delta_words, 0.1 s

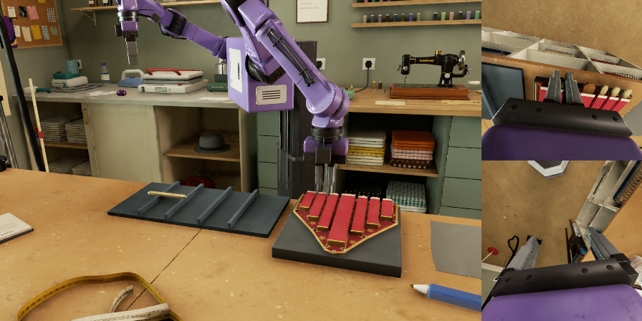R -363 94 1403, 0 100 0, 23 0 -97, 94. L 187 371 897, 0 100 0, 94 0 -34, 11. Camera 408, -1 31 95, 100 3 0

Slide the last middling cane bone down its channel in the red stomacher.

R right 0 L left 2 up 1 near 4 tipaway 0 close 11
